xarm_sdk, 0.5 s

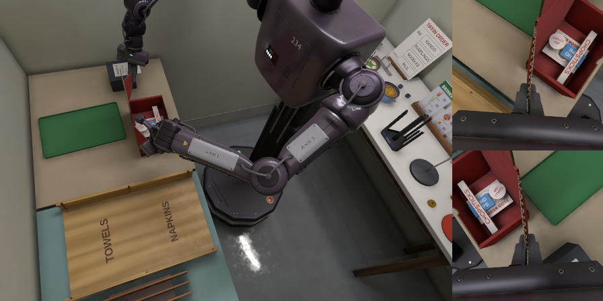R 462 -417 160, 29 31 -90, 74 -68 1, 2. L 523 -92 162, 16 -39 -90, -93 -37 -1, 2. Base. Camera 649 407 1077, -35 -35 -87, -85 50 15
right.set_servo_cartesian([462.0, -417.4, 160.4, 179.5, -25.3, 47.7])
right.set_gripper_position(16)
left.set_servo_cartesian([522.5, -92.2, 161.7, -179.4, -25.2, -68.9])
left.set_gripper_position(16)
base.move(0.0, 0.0, 0.0)

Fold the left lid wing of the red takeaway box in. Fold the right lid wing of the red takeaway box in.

right.set_servo_cartesian([445.8, -393.5, 158.3, 179.8, -24.8, 25.9])
right.set_gripper_position(3)
left.set_servo_cartesian([498.0, -108.0, 158.8, -180.1, -24.9, -47.0])
left.set_gripper_position(1)
base.move(0.2, -0.1, 0.0)
